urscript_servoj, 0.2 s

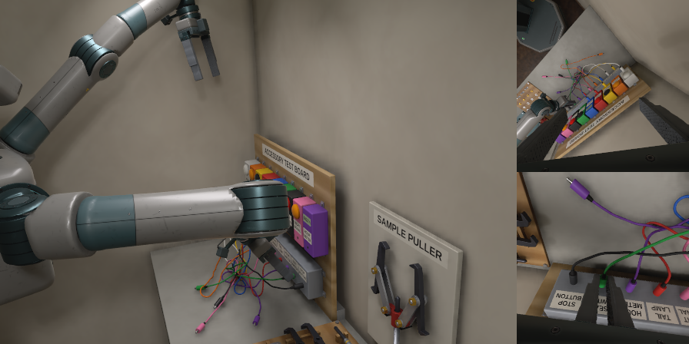R joints 96 44 -115 116 -132 75 -75, 665 -277 949, 54 -20 -82, 35 94 0, 13. L joints 137 -16 136 27 57 111 126, 695 88 1487, 13 -19 -97, 82 57 0, 128. Torso joints 752. Base. Camera -49 -1101 1572, 59 76 -28, 78 -62 -6
servoj([1.6679, 0.7643, -2.0108, 2.0270, -2.3115, 1.3018, -1.3165]) # right
rq_move(230) # right
servoj([2.3944, -0.2792, 2.3653, 0.4641, 0.9964, 1.9345, 2.2073]) # left
rq_move(0) # left
set_torso([0.752])
set_base([0.000, 0.000, 0.0000])

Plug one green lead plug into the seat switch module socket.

servoj([1.6626, 0.7606, -2.0106, 1.9881, -2.3324, 1.2793, -1.3337]) # right
rq_move(255) # right
servoj([2.3798, -0.2691, 2.3667, 0.4317, 0.9984, 1.9411, 2.2242]) # left
set_base([0.000, 0.000, 0.0001])
